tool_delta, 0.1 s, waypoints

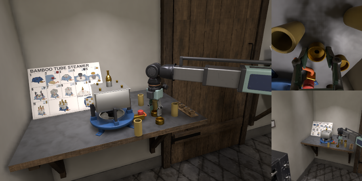R 85 404 848, 1 100 0, 72 0 -69, 43. Base. Camera 430, -2 31 95, 100 5 0

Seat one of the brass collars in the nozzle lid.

R500500475501500500491 B500500500
